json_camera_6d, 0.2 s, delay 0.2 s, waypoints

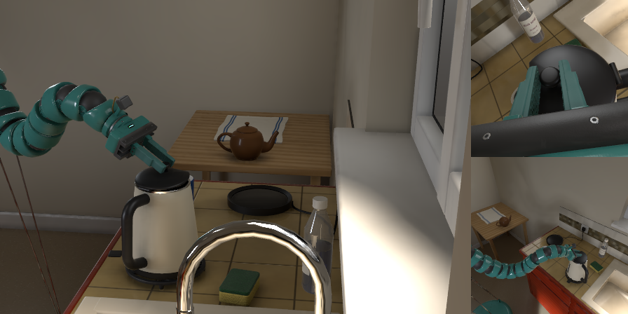R -153 14 1471, 77 60 -21, -51 38 -77, 23. Camera 736, 0 -95 -32
{"arm": {"position": [-0.153, 0.014, 1.471], "rotation": [0.380, -0.701, -0.604, -0.512, 0.385, -0.768], "gripper": 0.023}}

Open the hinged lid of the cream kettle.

{"arm": {"position": [-0.159, 0.001, 1.453], "rotation": [0.251, -0.569, -0.783, -0.474, 0.633, -0.612], "gripper": 0.017}}
